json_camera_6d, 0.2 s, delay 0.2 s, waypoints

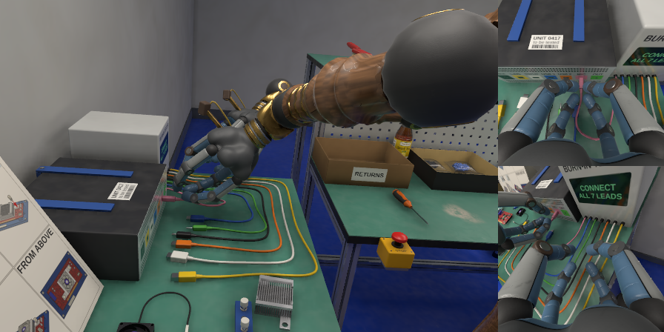R -79 -9 1005, -60 71 -37, 4 48 87, 36, tips 0 -28 179, 28 0 179, 0 27 179, -27 0 179. L -137 45 830, -79 57 21, -46 -79 41, 18, tips 0 19 179, 19 0 179, 0 -18 179, -19 0 179. Camera 454, 8 -92 -39
{"right": {"position": [-0.079, -0.009, 1.005], "rotation": [-0.802, -0.505, 0.318, 0.041, 0.485, 0.874], "gripper": 0.036, "thumb": [0.000, -0.028, 0.179], "index": [0.028, 0.000, 0.179], "middle": [0.000, 0.027, 0.179], "ring": [-0.027, 0.000, 0.179]}, "left": {"position": [-0.137, 0.045, 0.830], "rotation": [-0.402, -0.227, -0.887, -0.456, -0.791, 0.409], "gripper": 0.018, "thumb": [0.000, 0.019, 0.179], "index": [0.019, 0.000, 0.179], "middle": [0.000, -0.018, 0.179], "ring": [-0.019, 0.000, 0.179]}}

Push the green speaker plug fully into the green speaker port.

{"right": {"position": [-0.079, -0.009, 1.005], "rotation": [-0.804, -0.503, 0.318, 0.047, 0.480, 0.876], "gripper": 0.036, "thumb": [0.000, -0.028, 0.179], "index": [0.028, 0.000, 0.179], "middle": [0.000, 0.028, 0.179], "ring": [-0.028, 0.000, 0.179]}, "left": {"position": [-0.089, 0.060, 0.809], "rotation": [-0.416, -0.164, -0.894, -0.553, -0.735, 0.392], "gripper": 0.017, "thumb": [0.000, 0.019, 0.179], "index": [0.019, 0.000, 0.179], "middle": [-0.001, -0.018, 0.178], "ring": [-0.018, 0.000, 0.179]}}
